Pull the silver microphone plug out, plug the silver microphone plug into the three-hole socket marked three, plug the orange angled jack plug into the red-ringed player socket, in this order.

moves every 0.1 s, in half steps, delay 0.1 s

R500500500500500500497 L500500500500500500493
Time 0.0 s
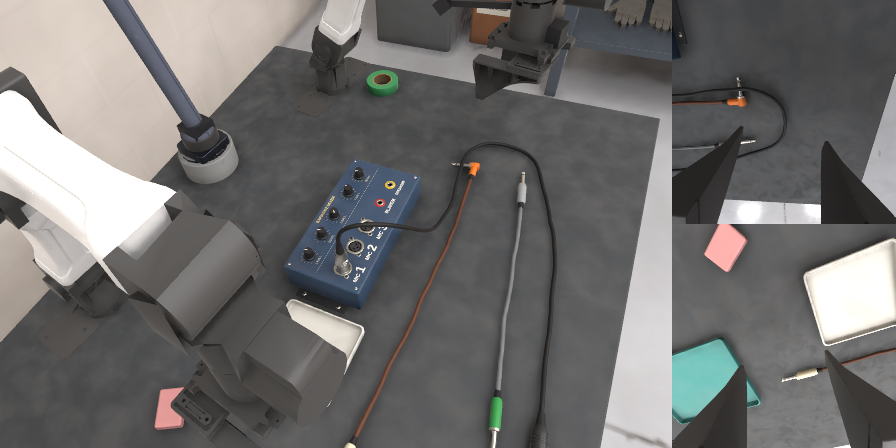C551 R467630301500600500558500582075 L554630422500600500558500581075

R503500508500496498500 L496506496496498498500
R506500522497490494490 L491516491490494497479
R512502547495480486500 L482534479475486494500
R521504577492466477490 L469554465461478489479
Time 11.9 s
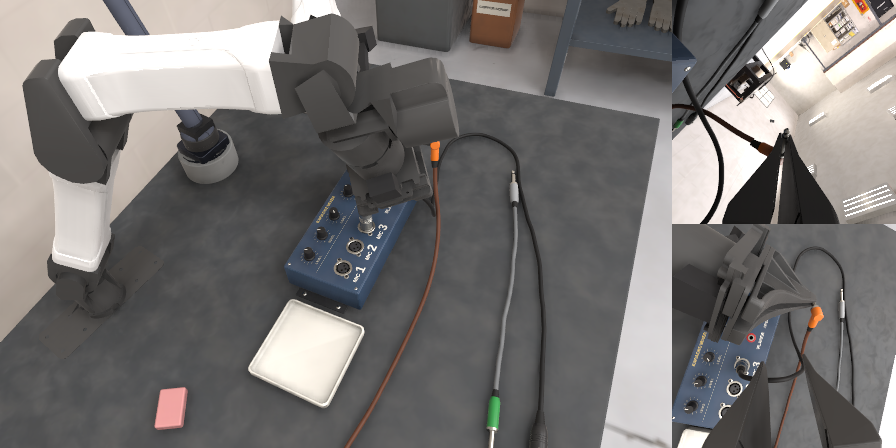C551 R513612370528584546596471496035 L528627386586510449538421548005

R516492503515522507500 L474486476504508478500
L487492487501504490500
hold
R500498498502500500500
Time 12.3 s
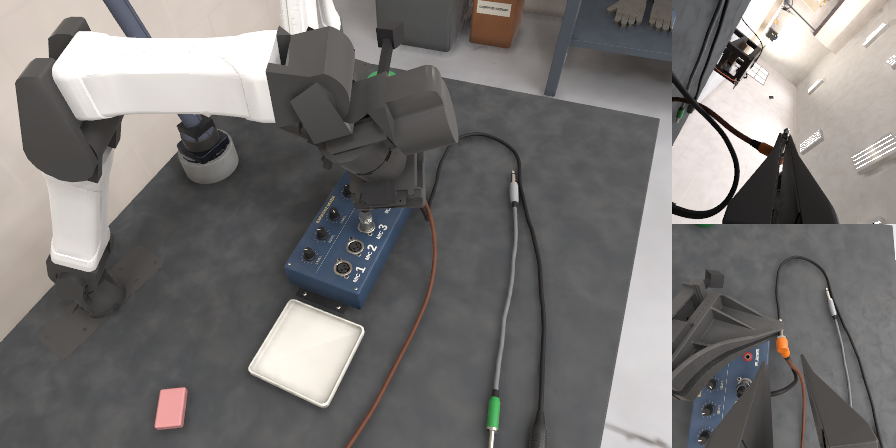C551 R517611371531580550595478476032 L522624381583497444525413542005

hold
hold
hold
R503506506502498498497
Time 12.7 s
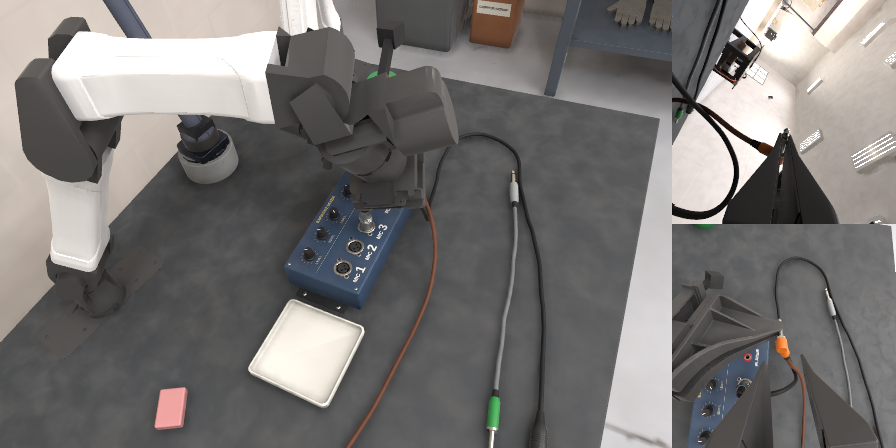C551 R517611370531580551595478476032 L522624381583497444525413542005

R505516512504498498494
R510528517504498496500
R510534521504498496500
R512532521
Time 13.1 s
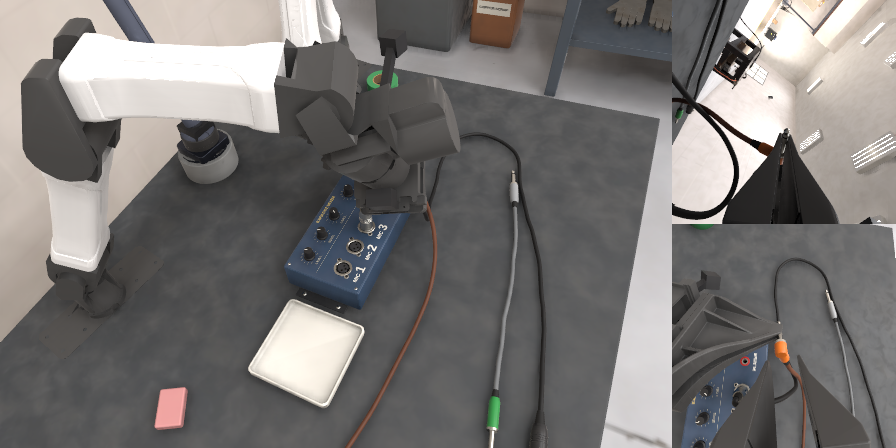C551 R518614373532579553594477477026 L522624381583497444525413542005

R510524517
R507516511
R503510506500500500474
R502506502
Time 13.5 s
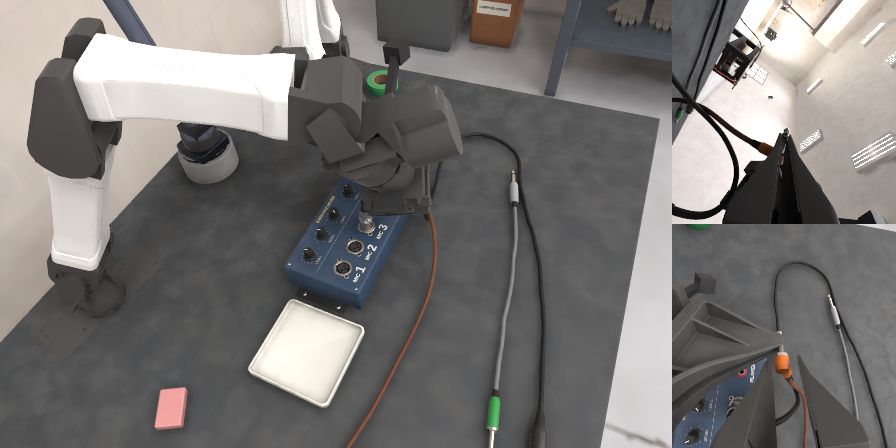C551 R519619376533578553594476477026 L522624381583497444525413542005

hold
hold
L500498498498500500512
hold
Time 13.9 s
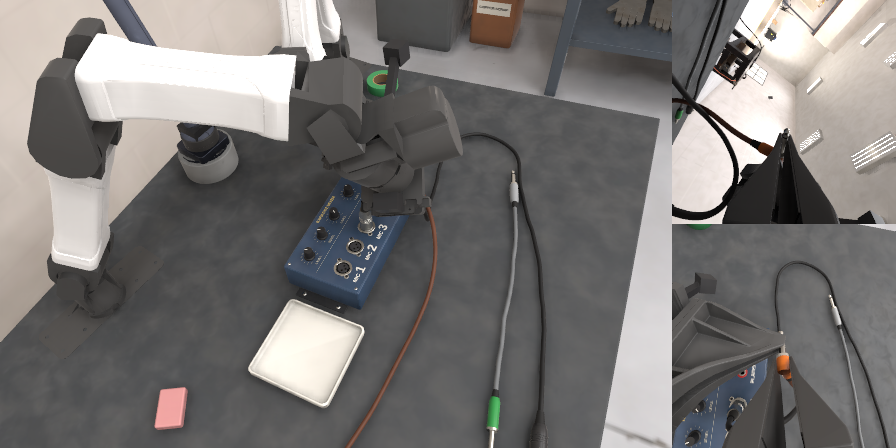C551 R519619376532578554594476477012 L522624381583497444525413542005

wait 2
L498500500
L495500510
L492500527500500500503
R500506500494494499500 L506498550500498504500
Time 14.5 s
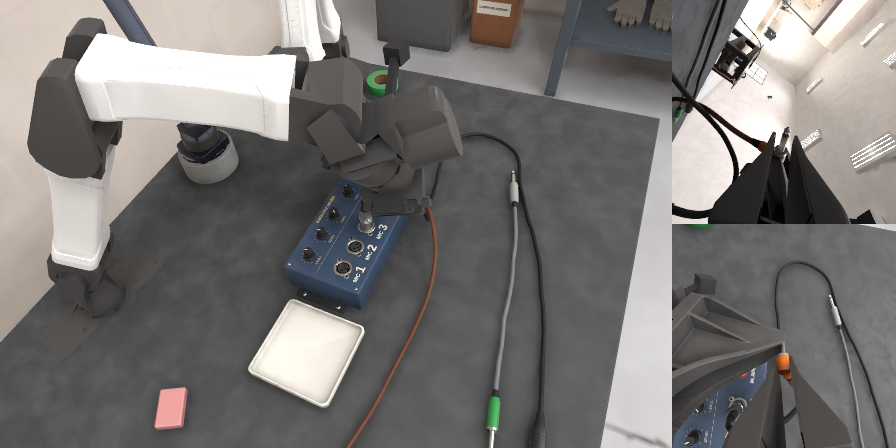C551 R519619376533578554594476477012 L522624381583496444525413543017

R496508500484484495500 L526496570501496508500
R490512499467470491500 L552490586499496510500
R484518499453458488500 L568488592499494512500
R480522500442448485500 L572488592499494514500
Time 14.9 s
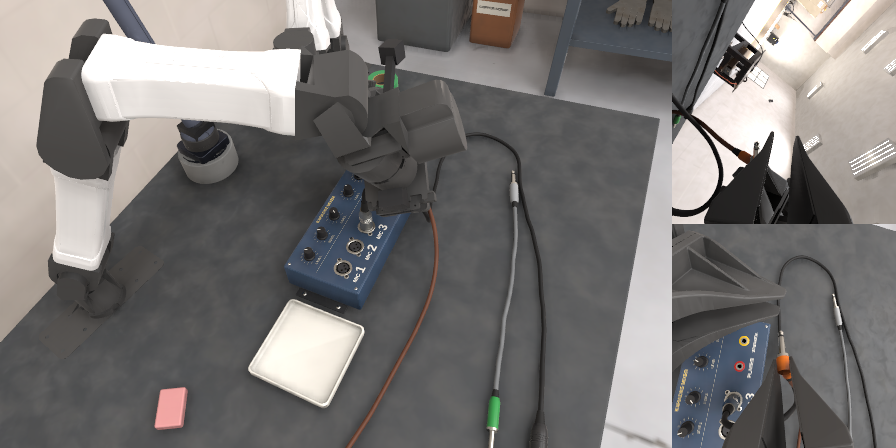C551 R519620376530582549595471489012 L526623393584500446527414543020

R478524500439442485500 L568492585501492514500
R478524498434440484500 L552496564501494512500
R480524498432438484500 L536500541
R482522500432438484500 L518502523
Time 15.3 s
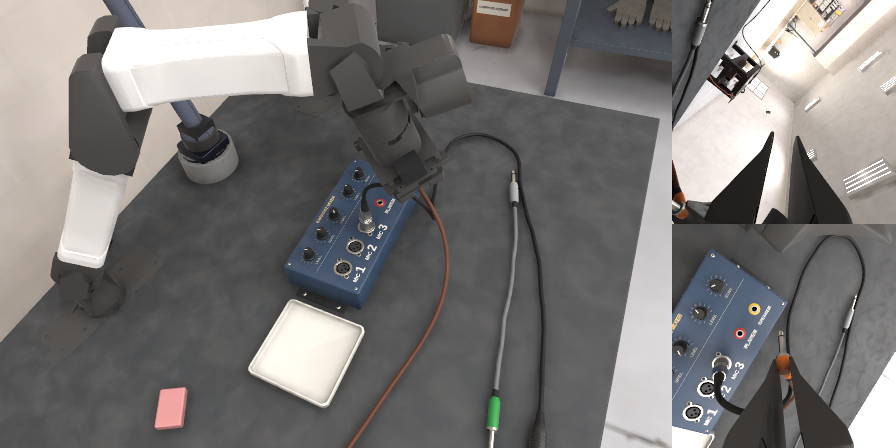C551 R515624376526593525588466534012 L538620408586506450532417545020

R482522500434438484500
R482520500436440483500 L502502502500500502500
R484520501442446485500 L500502500
R484524503457460488500
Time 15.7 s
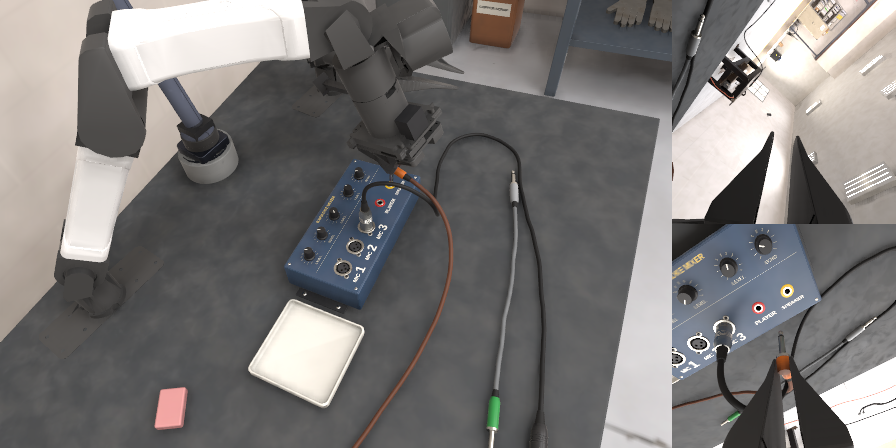C551 R512628376533594496562482577012 L541620411586507450533417545020

R483530508471474492500
R481534508486486495500
R485532507
R490520505498498498500
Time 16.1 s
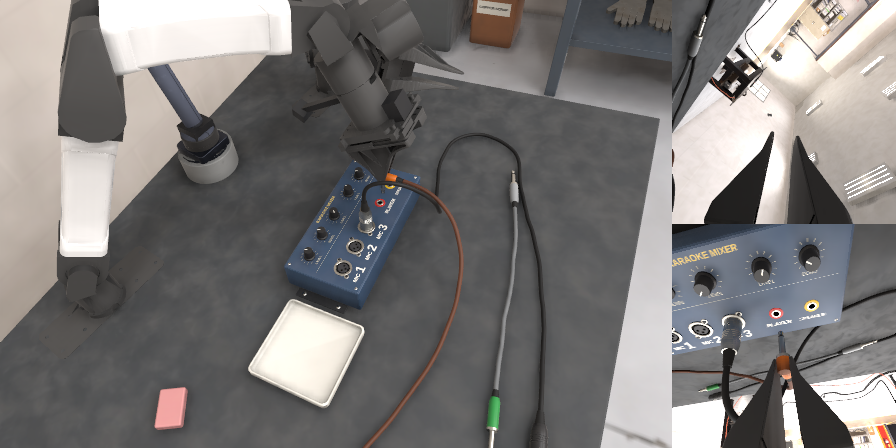C551 R508634377540590483545497589012 L541620411586507450533417545020

hold
hold
hold
R502500500
R502502500
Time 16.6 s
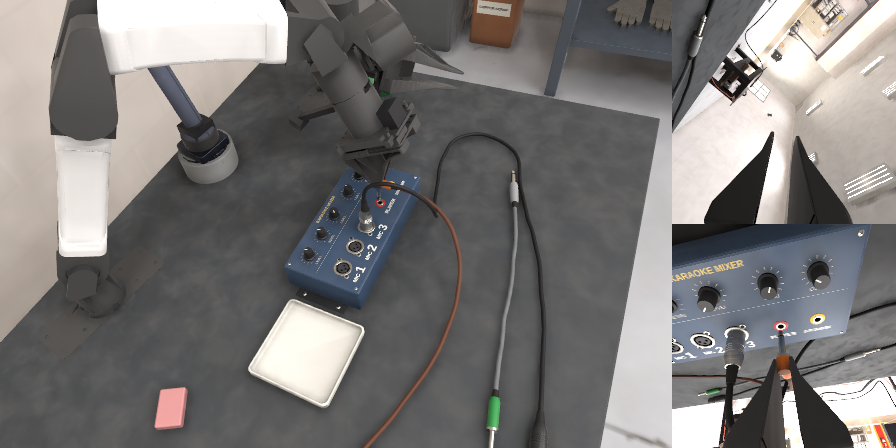C551 R507636378540590483544498590012 L541620411586507450533417545020

R502506502
R500510502
R500518500
R502526498
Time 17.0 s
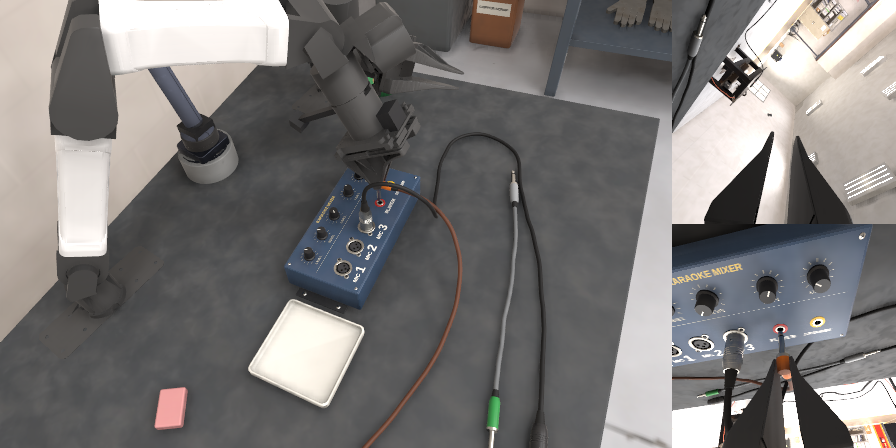C551 R507638378541590483544497590012 L541620411586507450533417545020

R500532500
R500534500
R500540500
R500544502
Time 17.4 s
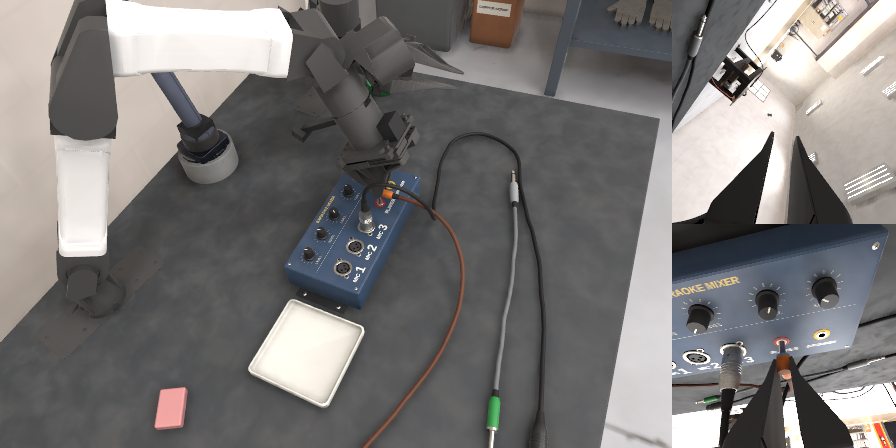C551 R507643378541589483544497590012 L541620411586507450533417545020

R500544502
hold
R500512502
R500500502
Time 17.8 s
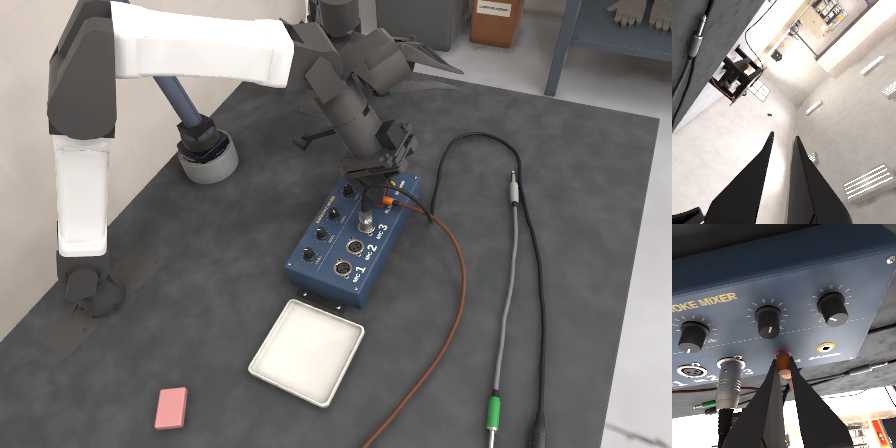C551 R507646378542589482544497590012 L541620411586507450533417545020

R500498504
hold
R500502502
hold
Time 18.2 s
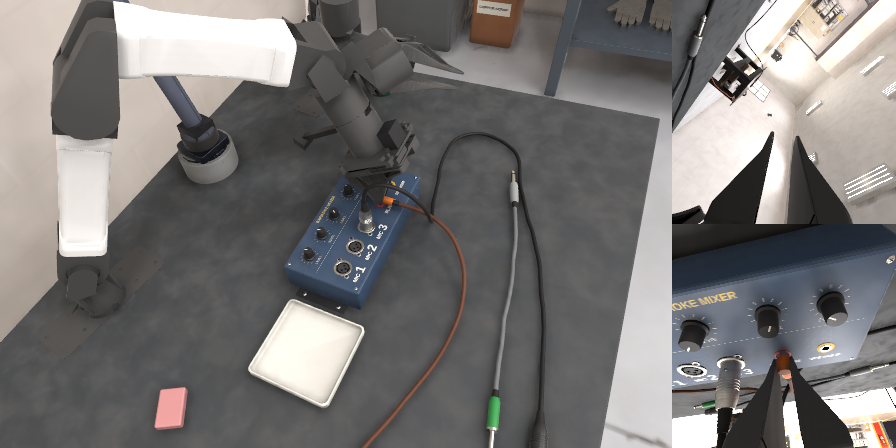C551 R507646378541589482544498590012 L541620411586507450533417545020

R500502502500498502514
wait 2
R498500502502500500500
R498498502
R496488502
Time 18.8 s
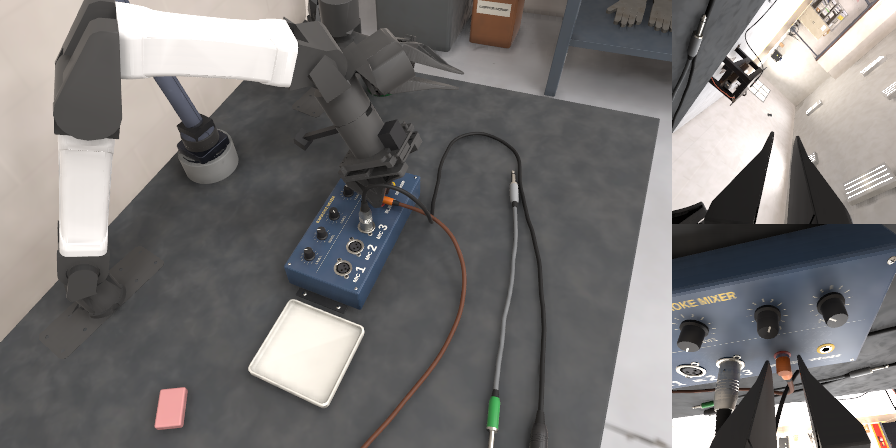C551 R507646378541589482543498590026 L541620411586507450533417545020

R494470505
R489442507
R483418510500502498500
R473404514
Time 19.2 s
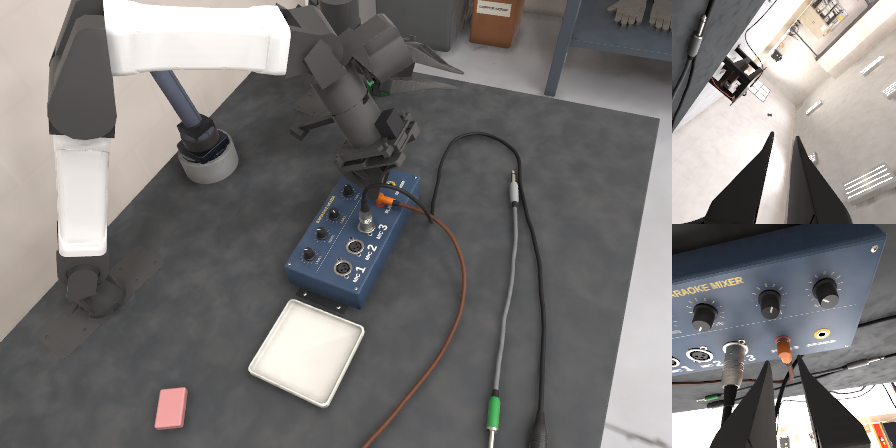C551 R506639378541589482543498590026 L541620411586507450533417545020

R469406515
R473424510
R480450506
R488472503
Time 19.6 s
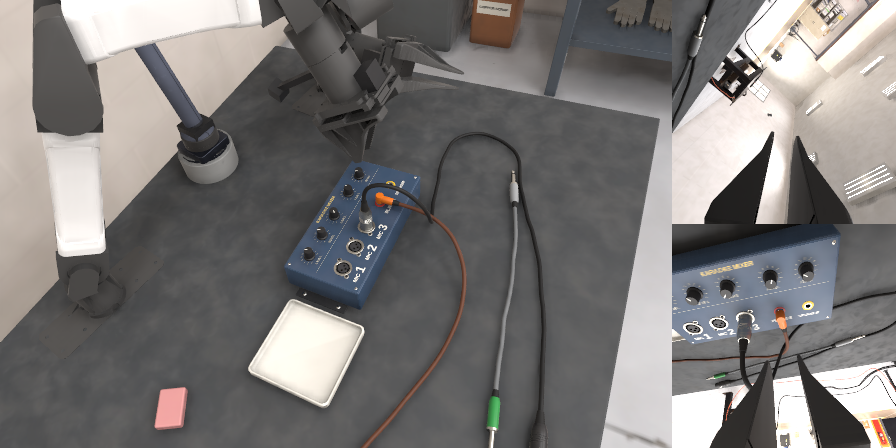C551 R501623381542589482544498590026 L541620411586507450533417545020

hold
hold
hold
hold
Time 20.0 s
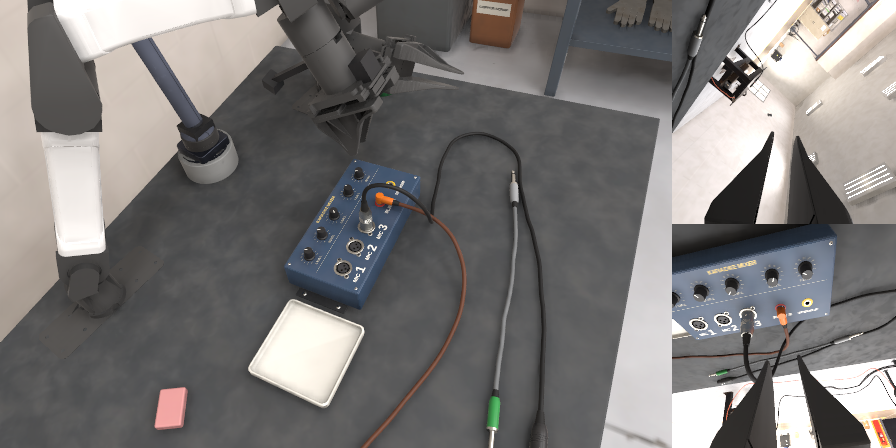C551 R500621381541589482544498590026 L541620411586507450533417545020

hold
hold
hold
hold
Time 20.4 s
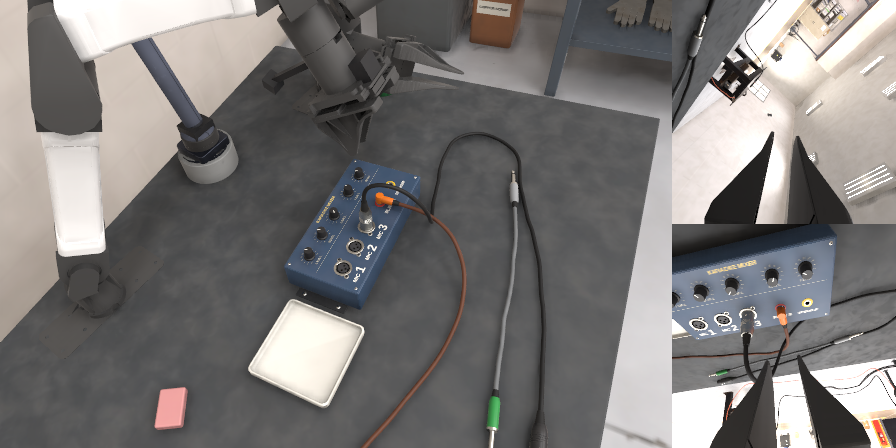C551 R500621381541589482544498590026 L541620411586507450533417545020

hold
hold
hold
hold
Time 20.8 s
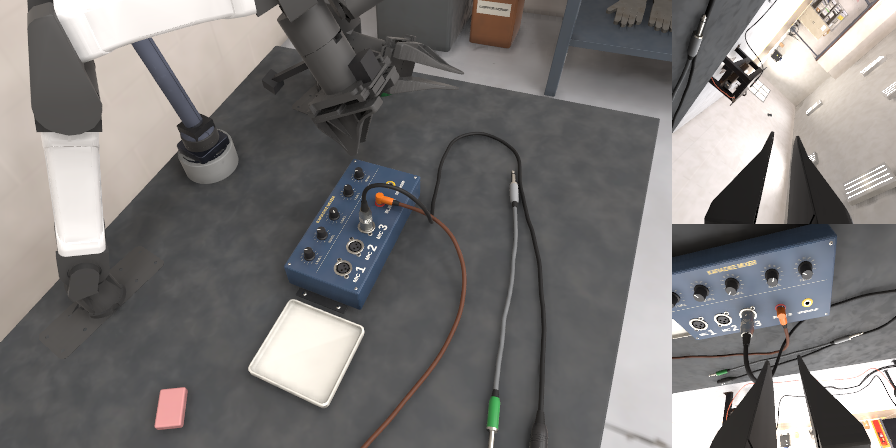C551 R500621381541589482544498590026 L541620411586507450533417545020

done
